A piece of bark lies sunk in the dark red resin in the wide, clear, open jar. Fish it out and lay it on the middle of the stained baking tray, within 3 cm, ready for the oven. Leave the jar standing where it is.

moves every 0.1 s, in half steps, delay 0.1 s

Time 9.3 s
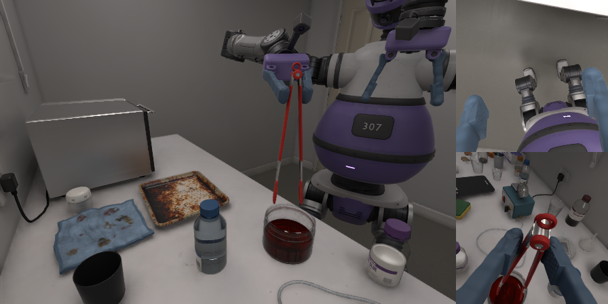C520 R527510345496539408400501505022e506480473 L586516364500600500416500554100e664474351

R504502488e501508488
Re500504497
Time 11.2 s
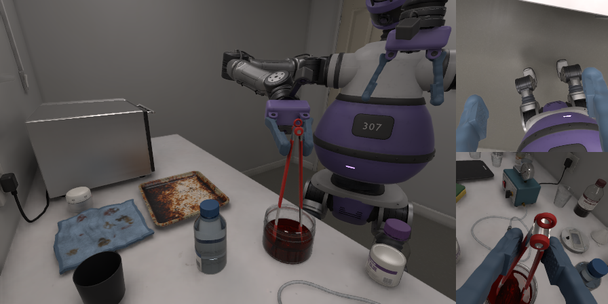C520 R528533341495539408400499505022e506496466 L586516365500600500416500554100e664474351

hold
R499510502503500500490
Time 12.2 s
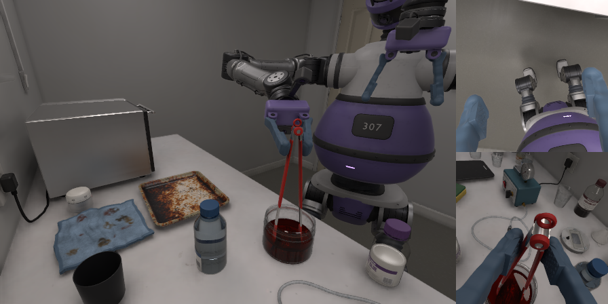C520 R528533341495539408400499505021e505496466 L586516364500600500416500554100e664474351

R500492500
R500478500
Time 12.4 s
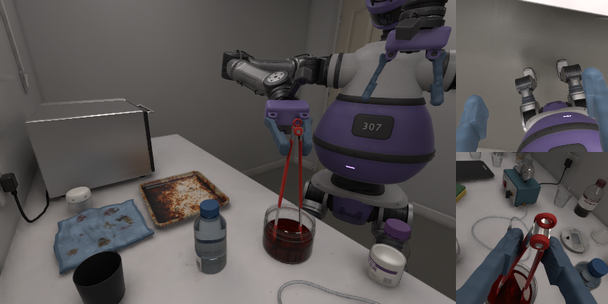C520 R528533341495539408400500505021e506496466 L586516364500600500416500554100e664474351

R500462500
R500456500
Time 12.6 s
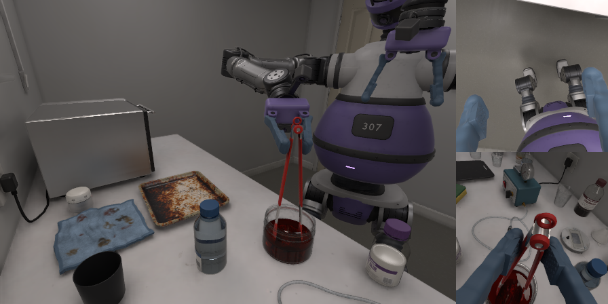C520 R528531341495540408400500505021e506493466 L586516364500600500416500554100e664474351

R500454500
R500452500
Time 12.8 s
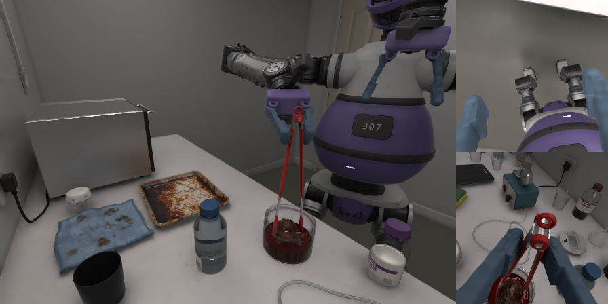C520 R528526341495540409400500505021e506490467 L586516364500600500416500554100e664474351

R502450501e506458505
R502452501e508460503
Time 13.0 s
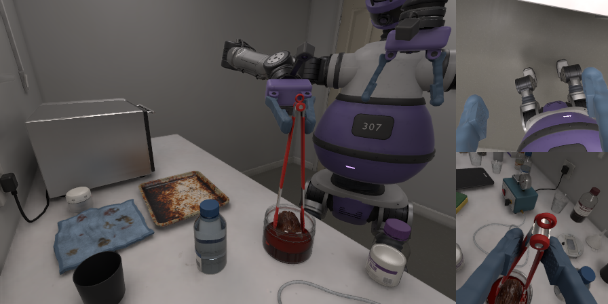C520 R528521341495540409400500505021e506487467 L586516364500600500416500554100e664474351

R500456500
R498468499
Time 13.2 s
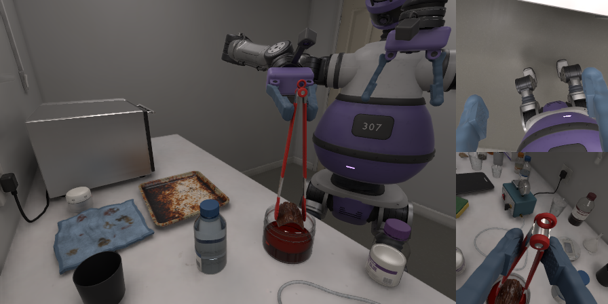C520 R528516341495540408400500505021e507482467 L586516364500600500416500554100e664474351

R500482500
R500492500
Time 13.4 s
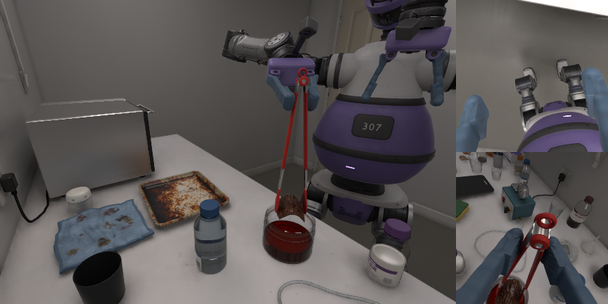C520 R528512341495540408400500505021e508480468 L586516364500600500416500554100e664474351

hold
hold
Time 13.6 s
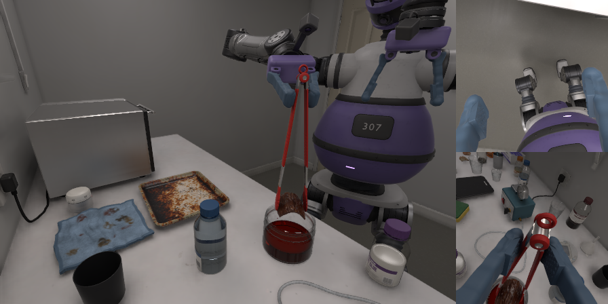C520 R528511341495540408400500505021e508479468 L586516364500600500416500554100e664474351

hold
hold
